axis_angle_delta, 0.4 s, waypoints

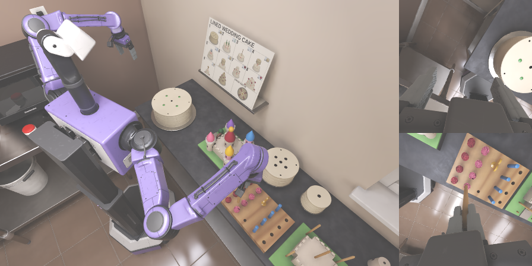R 172 -613 300, 8 1 -100, 30 -96 1, 11. L 522 300 354, 14 0 -99, 1 -100 0, 94. Base. Camera -213 -673 1073, 51 34 -79, 54 -84 -2

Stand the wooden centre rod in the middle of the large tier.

right position: 8.0 14.9 0.7; rotation: 0.98 -0.22 -0.01 0.5; gripper: 0.0
left position: 0.0 0.0 -0.1
base: 0.0 0.0 0.0
